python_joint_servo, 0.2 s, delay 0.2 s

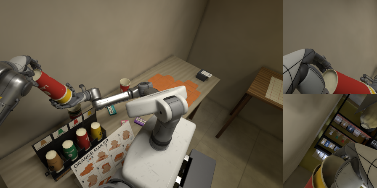R joints 40 49 -57 104 23 37 -135, 626 -68 512, 13 46 88, 11 87 -48, 95, tips 10 -4 134, 25 106 135, 7 107 136, -11 107 132. L joints 83 52 -39 112 82 -66 39, 629 13 670, 9 -37 -92, -68 66 -33, 57, tips 12 -12 134, 26 -85 135, 7 -85 135, -11 -46 62. Torso joints 883. Base. Camera 17 325 1164, 28 -67 -69, -87 -48 12
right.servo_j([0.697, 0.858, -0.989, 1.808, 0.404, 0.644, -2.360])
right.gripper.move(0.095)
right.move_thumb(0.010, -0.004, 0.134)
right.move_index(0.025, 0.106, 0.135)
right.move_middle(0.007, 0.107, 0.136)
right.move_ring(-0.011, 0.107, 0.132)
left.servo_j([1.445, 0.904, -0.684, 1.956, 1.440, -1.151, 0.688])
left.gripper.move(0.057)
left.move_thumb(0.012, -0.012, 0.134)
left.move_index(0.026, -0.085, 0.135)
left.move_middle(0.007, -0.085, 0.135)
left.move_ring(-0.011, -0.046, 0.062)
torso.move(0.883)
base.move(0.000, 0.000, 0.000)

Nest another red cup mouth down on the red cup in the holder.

right.servo_j([0.697, 0.858, -0.989, 1.808, 0.405, 0.643, -2.359])
right.gripper.move(0.094)
right.move_thumb(0.010, -0.005, 0.134)
left.servo_j([1.467, 0.915, -0.666, 1.928, 1.479, -1.170, 0.663])
left.gripper.move(0.041)
left.move_thumb(0.013, -0.020, 0.134)
left.move_index(0.025, -0.081, 0.135)
left.move_middle(0.007, -0.081, 0.135)
left.move_ring(-0.011, -0.045, 0.063)
